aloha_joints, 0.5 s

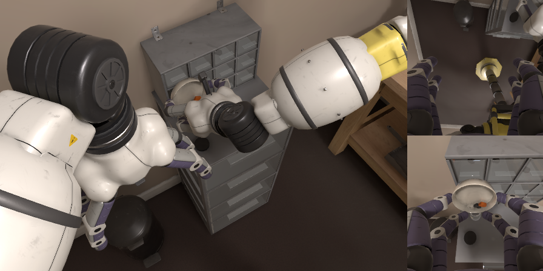R joints 124 -6 -124 89 -111 60 17, 865 116 142, 79 0 -62, 0 -100 0, 110, tips 29 -69 234, 29 66 235, -29 33 234, -29 -33 234. L joints -35 134 63 102 -52 98 -35, 571 360 354, 0 0 -100, 8 -100 0, 202, tips 29 117 235, 29 -117 235, -29 -117 235, -29 117 235. Torso joints 566. Camera 314 339 915, 47 -21 -86, -50 -87 -6
[-0.615, 2.343, 1.108, 1.786, -0.905, 1.708, -0.609, 1.00, 0.029, 0.117, 0.235, 0.029, -0.117, 0.235, -0.029, -0.117, 0.235, -0.029, 0.117, 0.235, 2.160, -0.096, -2.162, 1.562, -1.936, 1.041, 0.290, 0.54, 0.029, -0.069, 0.234, 0.029, 0.066, 0.235, -0.029, 0.033, 0.234, -0.029, -0.033, 0.234, 0.566]

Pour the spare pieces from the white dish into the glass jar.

[-0.615, 2.344, 1.108, 1.784, -0.904, 1.709, -0.610, 1.00, 0.029, 0.117, 0.235, 0.029, -0.117, 0.235, -0.029, -0.117, 0.235, -0.029, 0.117, 0.235, 2.118, -0.127, -2.210, 1.620, -2.198, 1.123, 0.508, 0.47, 0.029, -0.036, 0.230, 0.029, 0.018, 0.225, -0.029, 0.033, 0.234, -0.029, -0.033, 0.234, 0.565]
